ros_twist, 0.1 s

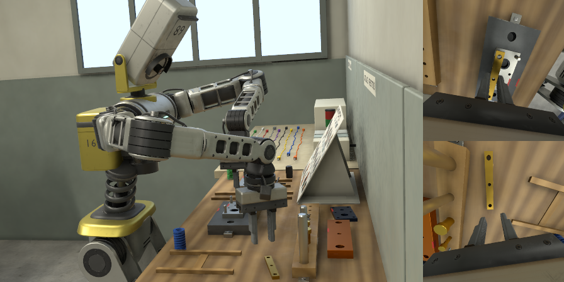R 407 -245 52, -2 2 -100, -89 -46 0, 31. L 319 27 87, 0 1 -100, -100 0 0, 16. Base. Camera 564 -1435 485, -21 96 -16, 98 21 -7

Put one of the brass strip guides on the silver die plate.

right_twist: {linear: {x: 0.057, y: -0.134, z: -0.048}, angular: {x: -0.05, y: -0.01, z: -0.58}}
right_gripper: {position: 0.031}
left_twist: {linear: {x: 0.002, y: -0.003, z: -0.007}, angular: {x: 0.00, y: 0.00, z: 0.00}}
left_gripper: {position: 0.000}
cmd_vel: {linear: {x: 0.000, y: 0.000}, angular: {z: 0.00}}
